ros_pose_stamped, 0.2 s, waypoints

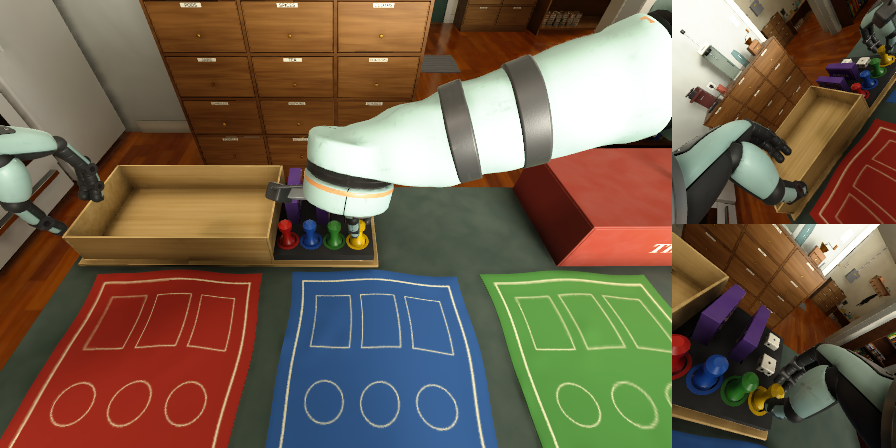R 570 -32 62, 0 0 -100, 94 -34 0, 18, tips 13 23 105, 18 54 106, 4 53 106. L 494 278 171, 0 0 -100, -98 17 0, 35, tips 12 -15 104, 18 -63 106, 3 -63 105. Base. Head 0 28. Camera 266 2 401, 66 0 -75, 0 -100 0
right_pose: {position: {x: 0.5698, y: -0.0316, z: 0.0623}, orientation: {x: -0.818, y: -0.575, z: 0.000, w: 0.000}}
right_gripper: {position: 0.0177}
right_thumb: {thumb_x: 0.0128, thumb_y: 0.0230, thumb_z: 0.1047}
right_index: {index_x: 0.0176, index_y: 0.0540, index_z: 0.1057}
right_middle: {middle_x: 0.0036, middle_y: 0.0525, middle_z: 0.1057}
left_pose: {position: {x: 0.4935, y: 0.2783, z: 0.1706}, orientation: {x: 0.642, y: -0.766, z: 0.003, w: 0.000}}
left_gripper: {position: 0.0353}
left_thumb: {thumb_x: 0.0122, thumb_y: -0.0151, thumb_z: 0.1043}
left_index: {index_x: 0.0178, index_y: -0.0632, index_z: 0.1056}
left_middle: {middle_x: 0.0034, middle_y: -0.0628, middle_z: 0.1049}
base: {forward: 0.0000, left: 0.0000, turn_left: 0.000}
head: {pan: 0.002, tilt: 0.488}

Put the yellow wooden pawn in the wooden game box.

right_gripper: {position: 0.0242}
right_thumb: {thumb_x: 0.0128, thumb_y: 0.0190, thumb_z: 0.1047}
right_index: {index_x: 0.0176, index_y: 0.0580, index_z: 0.1057}
right_middle: {middle_x: 0.0036, middle_y: 0.0565, middle_z: 0.1057}
left_pose: {position: {x: 0.4935, y: 0.2782, z: 0.1707}, orientation: {x: 0.642, y: -0.766, z: 0.002, w: 0.000}}
left_thumb: {thumb_x: 0.0123, thumb_y: -0.0152, thumb_z: 0.1043}
left_index: {index_x: 0.0178, index_y: -0.0639, index_z: 0.1055}
left_middle: {middle_x: 0.0035, middle_y: -0.0620, middle_z: 0.1049}
base: {forward: -0.0001, left: 0.0000, turn_left: 0.000}
